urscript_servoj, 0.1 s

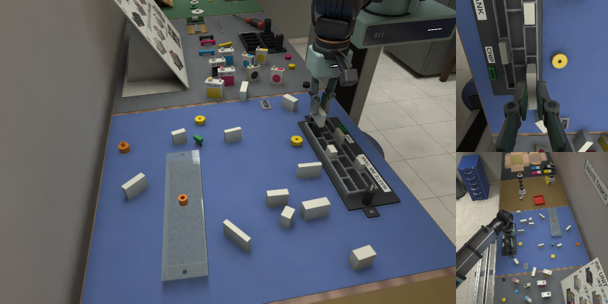R joints 42 97 99 110 0 -97 -42, 546 -442 85, 0 0 -100, 0 -100 0, 11. Torso joints 567. Base. Camera 1093 -734 480, -74 11 -66, 17 98 -2
servoj([0.7290, 1.6869, 0.099, 0.110, 0.0036, -1.6890, -0.7318])
rq_move(225)
set_torso([0.567])
set_base([0.000, 0.000, 0.0000])

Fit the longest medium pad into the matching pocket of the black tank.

servoj([0.7289, 1.6664, 0.098, 0.109, 0.0039, -1.6688, -0.7320])
rq_move(233)
